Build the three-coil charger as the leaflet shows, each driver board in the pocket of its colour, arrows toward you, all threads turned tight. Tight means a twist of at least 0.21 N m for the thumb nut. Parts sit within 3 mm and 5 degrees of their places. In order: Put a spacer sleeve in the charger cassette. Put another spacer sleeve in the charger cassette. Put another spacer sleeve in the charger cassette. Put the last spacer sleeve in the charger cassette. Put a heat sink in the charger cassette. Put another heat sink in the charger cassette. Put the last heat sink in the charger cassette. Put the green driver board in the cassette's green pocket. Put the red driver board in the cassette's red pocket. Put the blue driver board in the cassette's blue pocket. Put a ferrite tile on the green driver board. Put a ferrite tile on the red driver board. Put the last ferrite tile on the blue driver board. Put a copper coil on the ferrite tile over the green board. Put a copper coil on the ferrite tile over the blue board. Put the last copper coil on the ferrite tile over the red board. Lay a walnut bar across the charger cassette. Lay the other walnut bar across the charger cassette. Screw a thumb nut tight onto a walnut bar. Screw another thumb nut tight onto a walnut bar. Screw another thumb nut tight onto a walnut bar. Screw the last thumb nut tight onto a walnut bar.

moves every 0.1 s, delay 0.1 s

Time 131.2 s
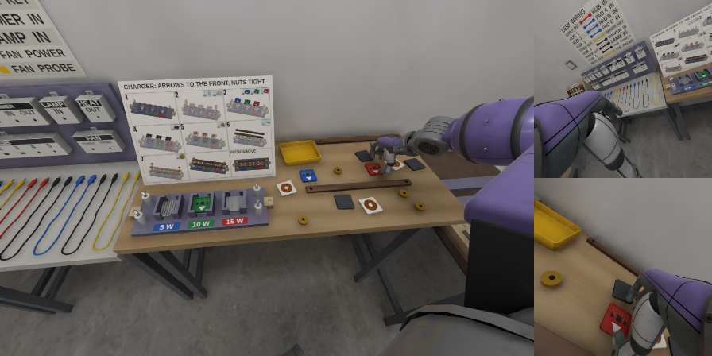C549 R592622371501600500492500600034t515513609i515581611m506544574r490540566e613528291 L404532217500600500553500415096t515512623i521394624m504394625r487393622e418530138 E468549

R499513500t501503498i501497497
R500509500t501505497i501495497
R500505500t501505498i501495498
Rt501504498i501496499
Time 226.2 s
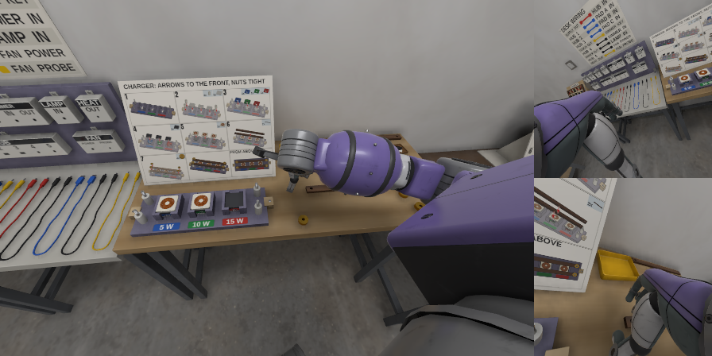C549 R527611348497600500548501588033t516514610i515580611m507543574r490540566e592565305 L404531217500600500553500415096t515512623i521394624m504394625r487393622e417530138 E468549

R552504514500509499500
R550504514500509500500
R551504515500510500500
R550504516500509499500
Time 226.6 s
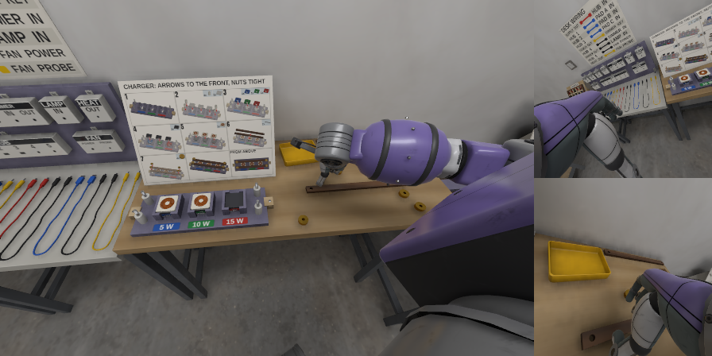C549 R550613354497600500560501580033t516514610i515580611m507543574r490540566e604549300 L404531217500600500553500415096t515512623i521394624m504394625r487393622e417530138 E468549

R551503517500509499500
R550504517500509499500
R550504518500509499500
R550504518500509500500
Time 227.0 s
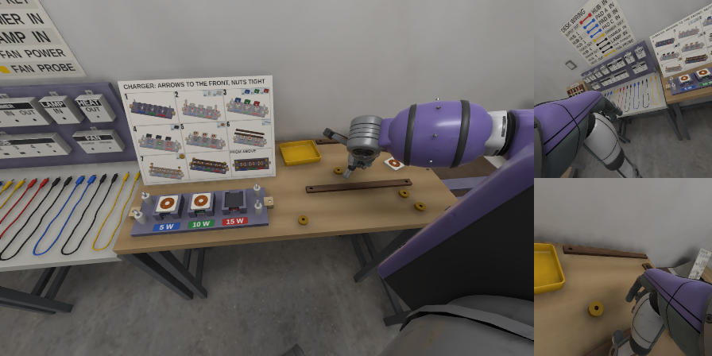C549 R572615362498600500571501571033t516514610i515580611m507543574r490540566e608533300 L404532217500600500553500415096t515512623i521394624m504394625r487393622e417530138 E468549

R550503519500510499500
R550503519500510499500
R550504520500509499500
R548504520500509499500
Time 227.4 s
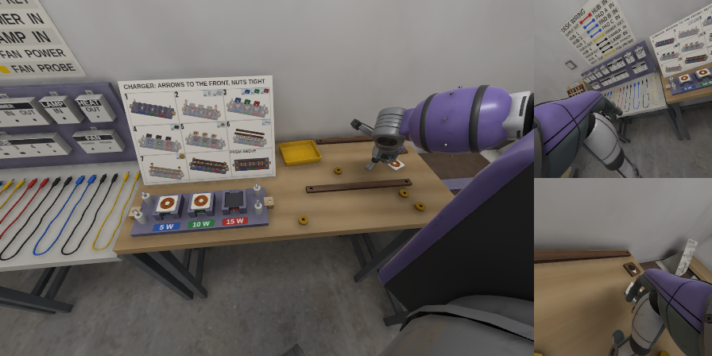C549 R595617370499600500580501559033t516514610i515580611m507543574r490540566e608529300 L404532217500600500553500415096t515512623i521394624m504394625r487393622e417530138 E468549

R541504518500508499500
R532503515500506499500
R518502509
R506501503
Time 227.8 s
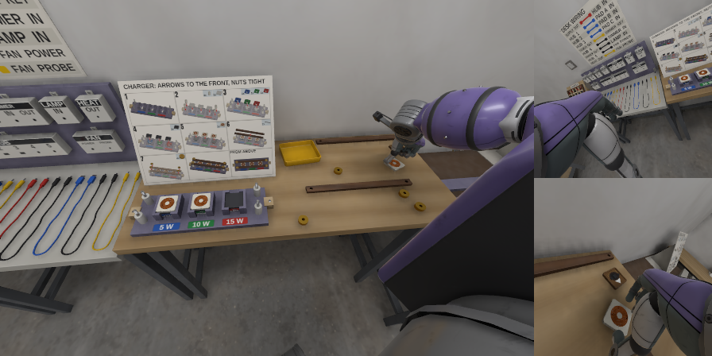C549 R611618378500600500586501550033t516514610i515580611m507543574r490540566e607536299 L404531217500600500553500415096t515512623i521394624m504394625r487393622e417530138 E468549

hold
R500500500500501500500
R500500500
hold
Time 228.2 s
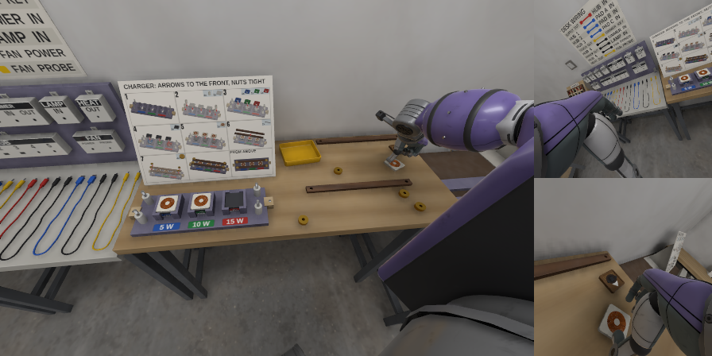C549 R612618378500600500587501550033t516514610i515580611m507543574r490540566e607537299 L404532217500600500553500415096t515512623i521394624m504394625r487393622e417530138 E468549

R499501500
R499507500501499499500
R498514500
R499516500
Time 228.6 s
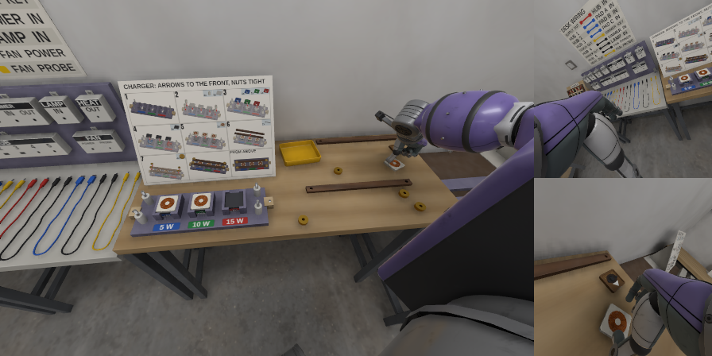C549 R611620378500600500586499550033t516514610i515580611m507543574r490540566e607540299 L404532217500600500553500415096t515512623i521394624m504394625r487393622e417530138 E468549

R500512500t500502498i500498497
R499509500t501504497i501496497
R500506500t501505497i501496497
Ri501496499
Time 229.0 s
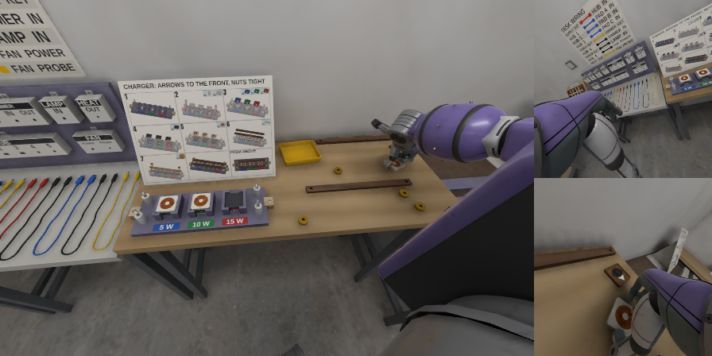C549 R611626378500600500586499551029t516516607i516577608m507543574r490540566e606544299 L404531217500600500553500415096t515512623i521394624m504394625r487393622e417530138 E468549

R500501500i500498499
Rt499504499i500495499m500500499r500500499
Rm500500497r500500497
Ri501494499
Rt500505499m500500497r500500497
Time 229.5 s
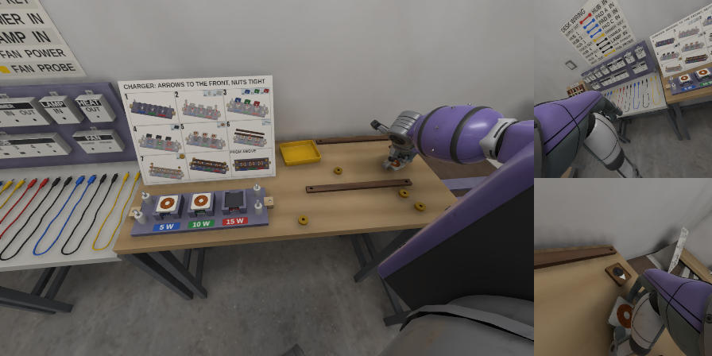C549 R611626378500600501586499550028t516518607i516577608m507543571r490540563e606544299 L404532217500600500553500415096t515512623i521394624m504394625r487393622e417530138 E468549

Ri501493498m500500497
Rt500506499i501492498r500501498
R499500499i501491498m500500498r500501498
R494492498500499500500t500507499m500501498r500501498
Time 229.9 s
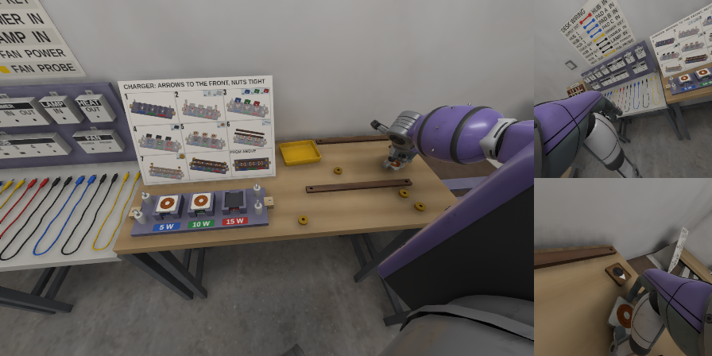C549 R611626378500600501586499550028t516518607i516577608m507543568r490541561e606544299 L404532217500600500553500415096t515512623i521394624m504394625r487393622e417530138 E468549

R487483496500497500500t500508498i501490497m500501498r500501498
R473481491499493500500t500510497m500501498r500501498
R459486486498490499500i502489497m500500498
R452489484498488499500
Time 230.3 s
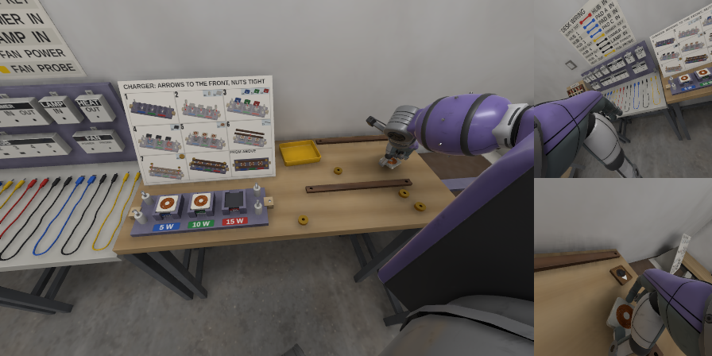C549 R600619374501600500581499558028t517518607i516577608m507545566r490542558e608535299 L404531217500600500553500415096t515512623i521394624m504394625r487393622e417530138 E468549

R451491484498488500500t500511497i502487496m500500498r500500498
R452492484498488500500
R452494484498488500500
R451493484498488500500
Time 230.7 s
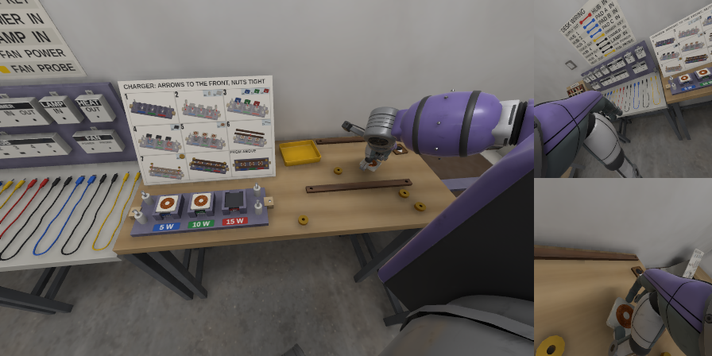C549 R578615367502600497569500572028t517518607i516577608m507545564r490542556e607536300 L404532217500600500553500415096t515512623i521394624m504394625r487393622e417530138 E468549

R451493484498489500500e496521502
R453493485498489500500e492525504
R452493485498488500500
R452494484498488500500
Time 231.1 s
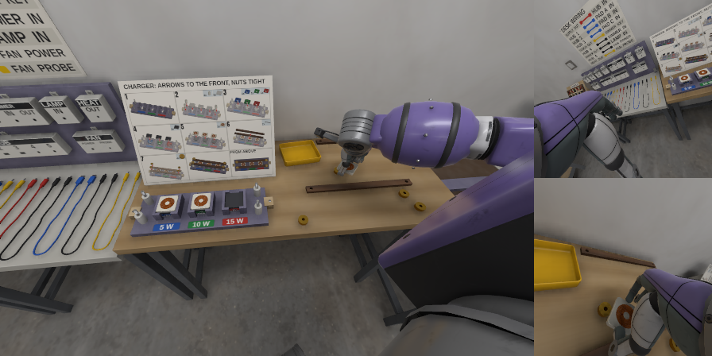C549 R557612359504600495555502584028t517518607i516577608m507545564r490542556e604547301 L404532217500600500553500415096t515512623i521394624m504394625r487393622e417530138 E468549

R452494484498489500500
R452493484498489500500
R451493483498488501500
R451493484498488501500
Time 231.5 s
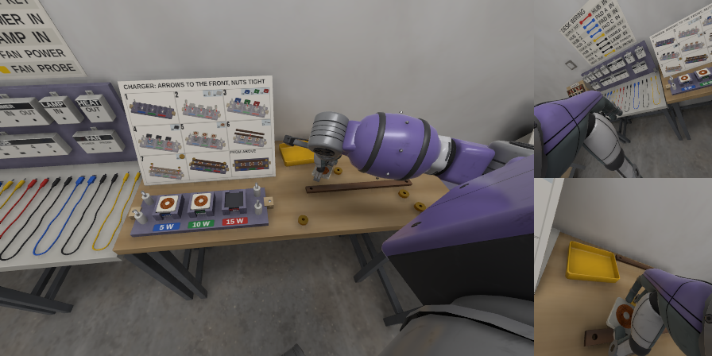C549 R535609352504600493539504592028t517518607i516577608m507545564r490542556e594561305 L404532217500600500553500415096t515512623i521394624m504394625r487393622e417530138 E468549

R452494484498489500500e467523513
R451493484498489500500e464519514
R452493484498488500500e463517513
R452494484497488501500e462516512
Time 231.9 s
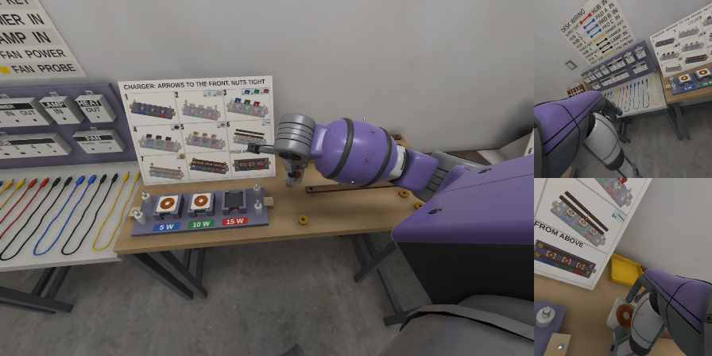C549 R514606345506599492523507597028t517518607i516577608m507545564r490542556e579571310 L404532217500600500553500415096t515512623i521394624m504394625r487393622e417530138 E468549

R452494484497489501500e460513511
R451493483498489501500
R452495484498489501500
R452502484497488501500e461505506
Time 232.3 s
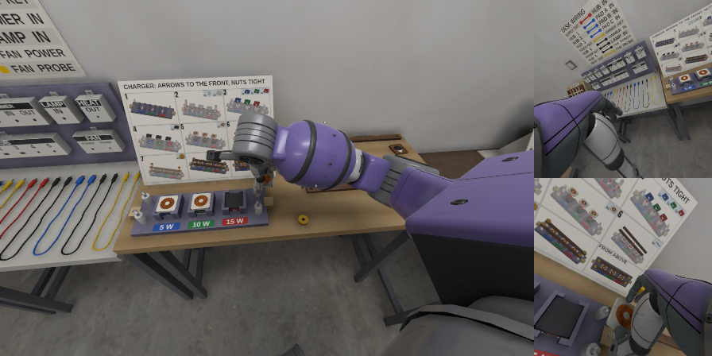C549 R493603337507599489505511599028t517518607i516577608m507545564r490542556e560576314 L404532217500600500553500415096t515512623i521394624m504394625r487393622e417530138 E468549

R456509485498489501500e466504503
R467518489498491501500
R482524494498493501500
R493517497
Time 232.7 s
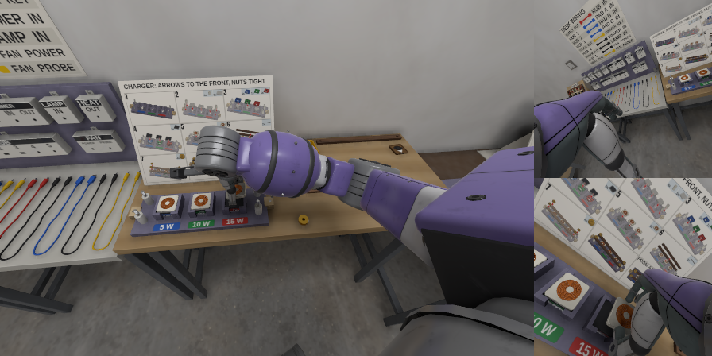C549 R478610332508599487491514599028t517518607i516577608m507545564r490542556e550578314 L404532217500600500553500415096t515512623i521394624m504394625r487393622e417530138 E468549

hold
R500501500
hold
hold
R501501500501500499500
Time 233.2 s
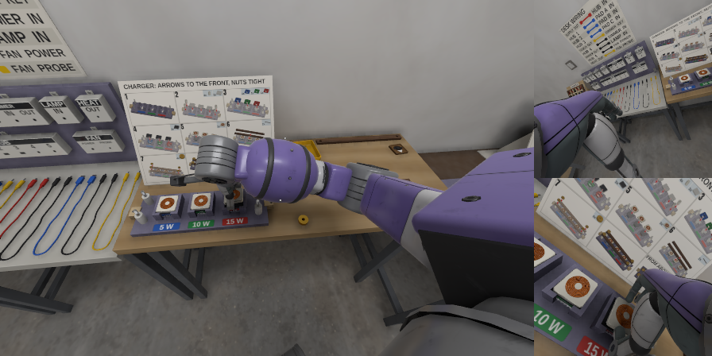C549 R477612332507599487490514599028t517518607i516577608m507545564r490542556e550579313 L404532217500600500553500415096t515512623i521394624m504394625r487393622e417530138 E468549

R501502500501501498500
R501503501501501498500
R500504501
R500504500
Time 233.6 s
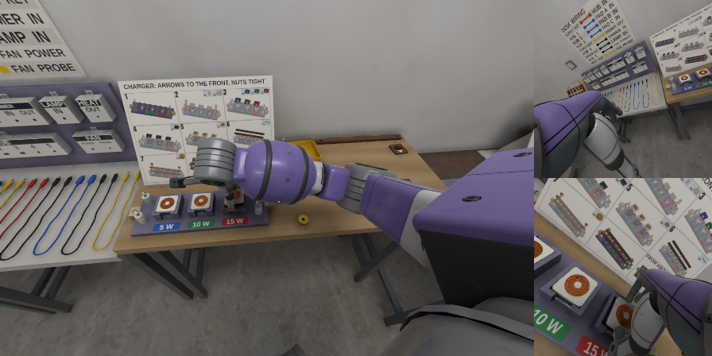C549 R478613332510599488492513599028t517518607i516577608m507545564r490542556e549579313 L404532217500600500553500415096t515512623i521394624m504394625r487393622e417530138 E468549

R500503500
R500502501
R499501501
R498500502
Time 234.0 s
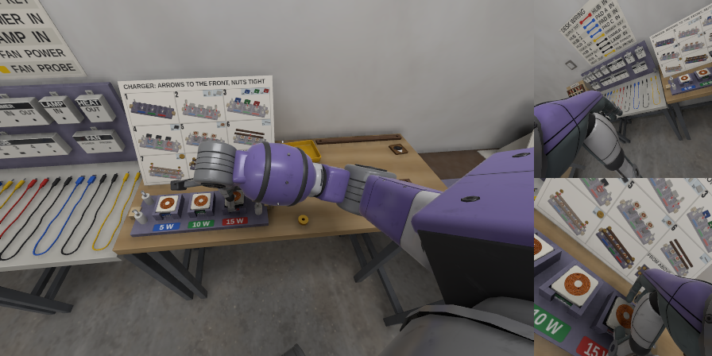C549 R478614332510599488492513599028t517518607i516577608m507545564r490542556e549579313 L404531217500600500553500415096t515512623i521394624m504394625r487393622e417530138 E468549

R497500502500500501500
R498501501503500504500
R500502500506500507500t500512496m500501499r499501499
R502503500507500509500
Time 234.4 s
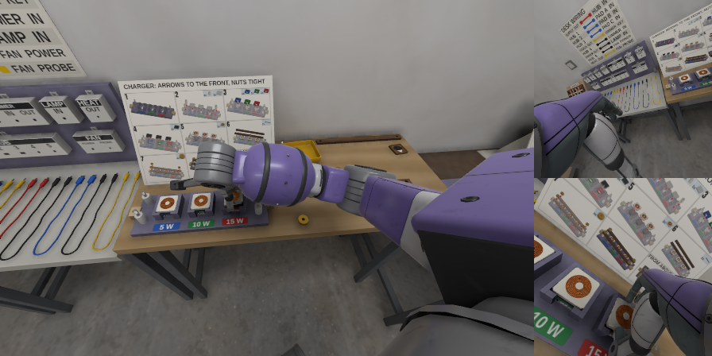C549 R477615333506599491491510599028t516517608i516576608m507545564r490542556e551580312 L404532217500600500553500415096t515512623i521394624m504394625r487393622e417530139 E468549

R502504499507500509500
R502504499506500506500
R502504499503500503500
hold
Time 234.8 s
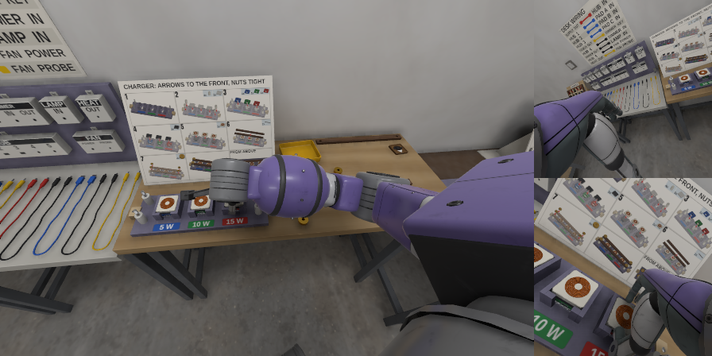C549 R477616333495600500490499600029t517518608i516576608m507546563r489543555e557582310 L404531217500600500553500415096t515512623i521394624m504394625r487393622e417530138 E468549

hold
R500502500500500500500t499509497i501490497
R500501500t500503499i501497499
R501500500t500499500i500501500
R501498500i500501500
R500492500t499498501i499502500
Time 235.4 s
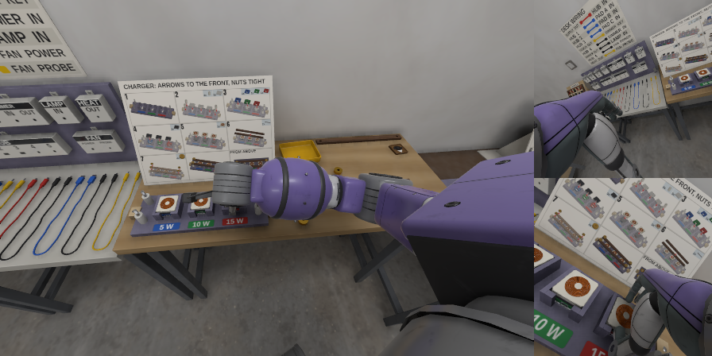C549 R477616333494600500490499600029t517517607i516577608m507546563r489543555e557582310 L404532217500600500553500415096t515512623i521394624m504394625r487393622e417530138 E468549

R500485500t499496503i499504503m500499503r500499503
R499481500m500498507r501497506e497492507
R500480500t499498501m500498507r501497507
R500487500i500499500m500499507r500499506
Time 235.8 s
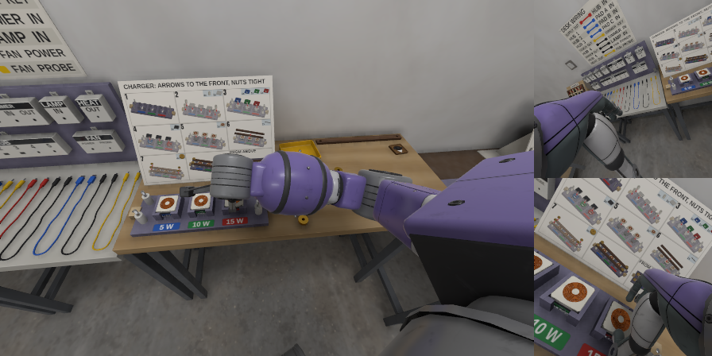C549 R477609333494600501490499600034t516514610i515581611m507544568r490541560e556579312 L404532217500600500553500415096t515512623i521394624m504394625r487393622e417530138 E468549

Rr500500504
Rm499500503r500500503
hold
hold
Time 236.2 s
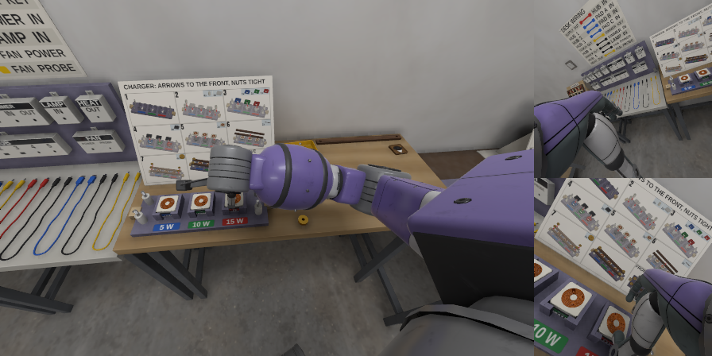C549 R477607333495600500490499600033t515513609i515580611m506543574r490540566e556579313 L404532217500600500553500415096t515512623i521394624m504394625r487393622e417530138 E468549

Rt501498504i500503505m500500505
Rt502492510i502512511m499505522
Rt500484513i504520513m499527543
Rt499479509i505517508m500552544
Rt501484504i503510502m501555526
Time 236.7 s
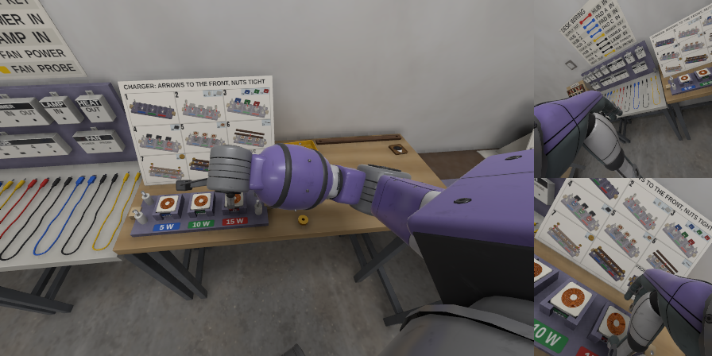C549 R477607333495600500490499600062t516501622i518599624m505557610r490540566e556579313 L404532217500600500553500415096t515512623i521394624m504394625r487393622e417530138 E468549

Rt500492500i505504500m501537507
Rt499497499i504503499m501516499
hold
R502500500t499506501i501498501m500498500
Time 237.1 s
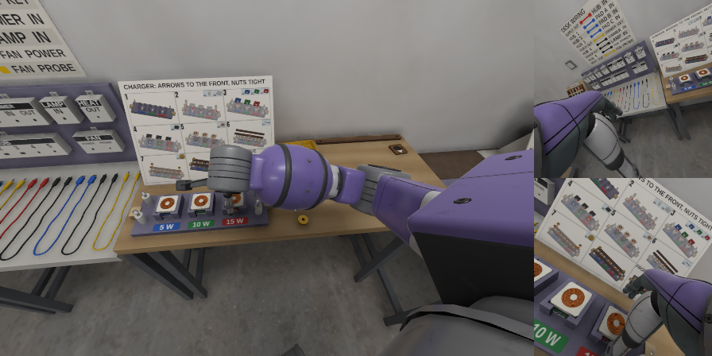C549 R477607333495600500490499600096t516489623i523604625m506605625r490540566e556579313 L404532217500600500553500415096t515512623i521394624m504394625r487393622e417530138 E468549

R512501500t500512501i500495500m500491500
R522502500t500516501i500490500m500487500
R528503501t500513500i500489500m500488500
R530503502t500513500i500489500m500488500
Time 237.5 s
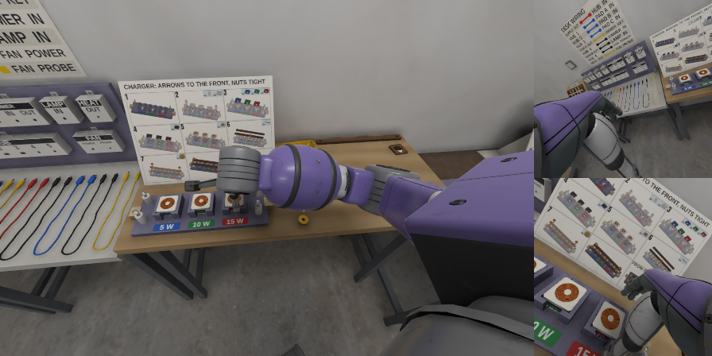C549 R484608333494600500490499600077t515502624i524594626m506595625r490540566e564578311 L404532217500600500553500415096t515512623i521394624m504394625r487393622e417530138 E468549

R530502502500500499500t500514500i500489500m500488500
R530502502t500515500i500489500m500488500
R531504501i500489500m499500500e533483496
R533504503t494499500m500501500
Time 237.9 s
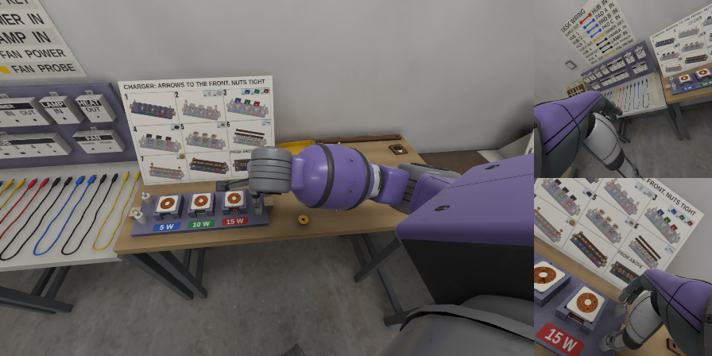C549 R496609333494600500489499599055t520513625i527584626m506582625r490540566e578573309 L404532217500600500553500415096t515512623i521394624m504394625r487393622e418530138 E468549

R538505506t498504499i494494499m500500499r500500499
R544505507500504496500t500511498i488487499m500491499r500500497
R534502504t501520496i497489498m500487498
R529503504t501518496i499490499m500489498r500500497
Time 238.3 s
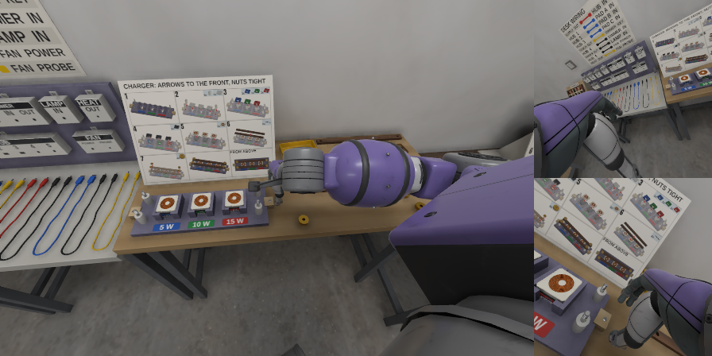C549 R510610335496600501490499599039t515524623i524576625m506579625r490540564e592562306 L404531217500600500553500415096t515512623i521394624m504394625r487393622e417530138 E468549

R529503505t499495502i500499501m500500501r500500503
R529503505i501501501m500498502
R530503505499500499500t500496502i500500501m500499501r500500502
R530503506t500496500i500499500m500497500r500500501
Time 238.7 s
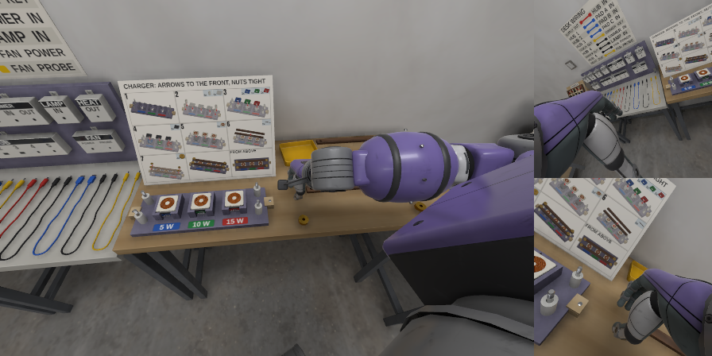C549 R524611337497600500490499600032t515525624i524572625m506573625r490540566e603548302 L404531217500600500553500415096t515512623i521394624m504394625r487393622e417530138 E468549

R530502507t500497500
R529502507
R529503507
R530503507500500499500
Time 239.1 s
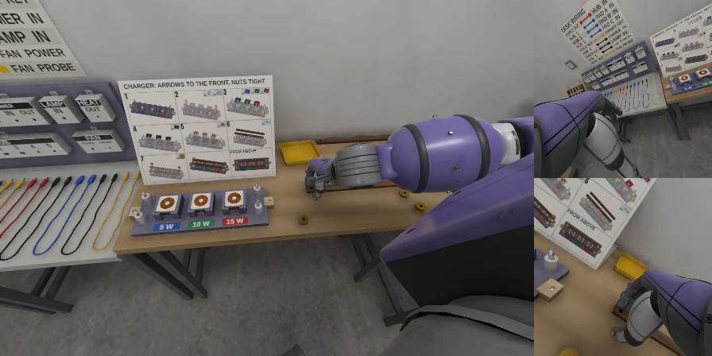C549 R537612340497600500490500600033t515523624i523571625m506571625r490540566e608531299 L404531217500600500553500415096t515512623i521394624m504394625r487393622e417530138 E468549

R529503508
R529503508
R528502509
R529502509
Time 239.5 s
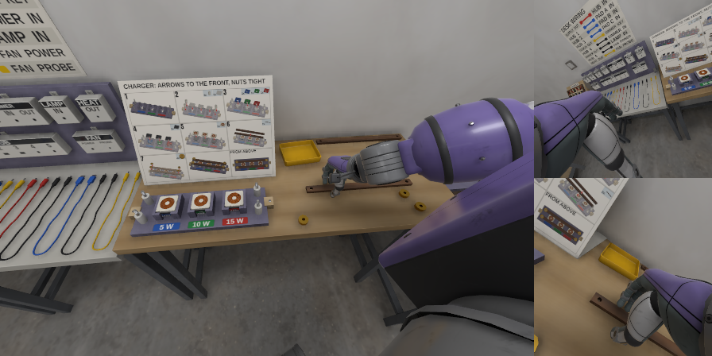C549 R550614343498600500490500600034t515523624i523571625m506571625r490540566e609518297 L404531217500600500553500415096t515512623i521394624m504394625r487393622e417530138 E468549

R529503509500500499500
R529503510
R528503511
R528503511
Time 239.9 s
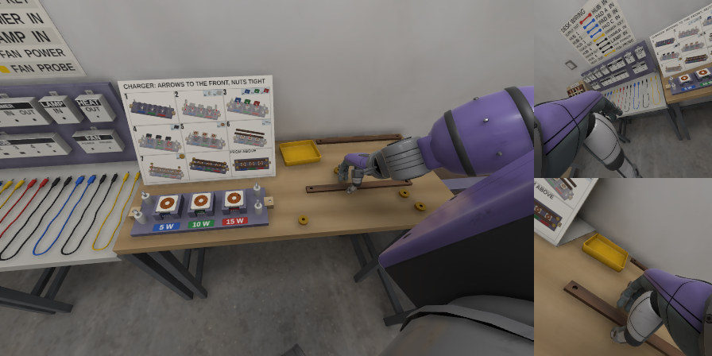C549 R563615348499600500490500600034t515523624i523571625m506571625r490540566e609512295 L404531217500600500553500415096t515512623i521394624m504394625r487393622e417530138 E468549

R527502510500501499500
R523502509
R514501506
R505500502
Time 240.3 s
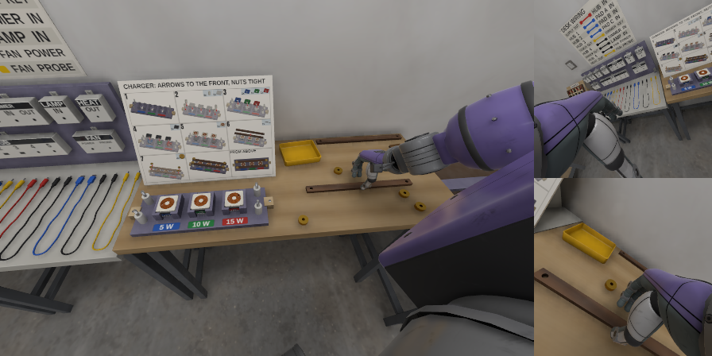C549 R573616352500600500491500600034t515523624i523571625m506571625r490540566e609510294 L404531217500600500553500415096t515512623i521394624m504394625r487393622e417530138 E468549

hold
hold
R499505500
R499510500501499500500
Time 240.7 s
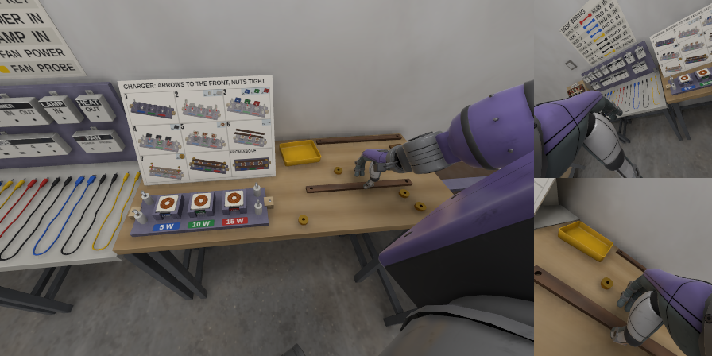C549 R574616352500600500491500600034t515523624i523571625m506571625r490540566e609510294 L404531217500600500553500415096t515512623i521394624m504394625r487393622e417530138 E468549

R500512500
R499511500500500500500t500503500i500498500m500498500
R500509500t500505500i500496500m500496500
R500506500i500496500m500496500
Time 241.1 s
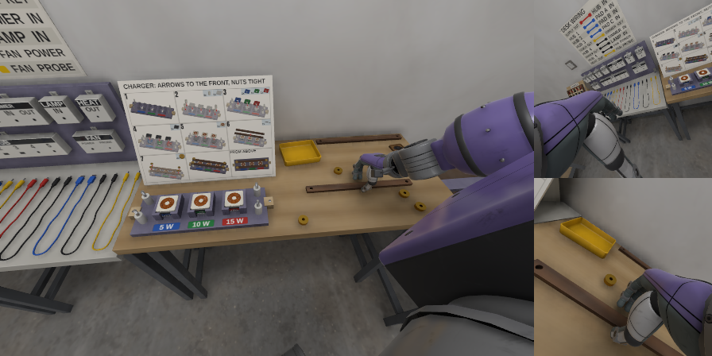C549 R573621352500600500490500600031t515524624i523570625m506570625r490540566e610515294 L404531217500600500553500415096t515512623i521394624m504394625r487393622e417530138 E468549

Rt500504500i500496500m500496500
Rt500504500i500496500m500496500
R500501500t500504500i500496500m500496500
Rt500504500i500496500m500496500
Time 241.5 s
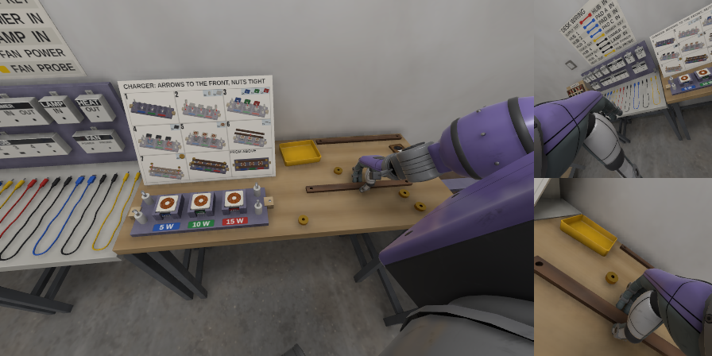C549 R574622352500600500490500600021t515529624i523565625m506565625r490540566e610516295 L404531217500600500553500415096t515512623i521394624m504394625r487393622e417530138 E468549

Rt500501500i501500500m501500500
Rt501510497i500496498m500497498r500500499
Rt502519493i499492497m500492496r500500497
Rt503525490i498488496m499489495
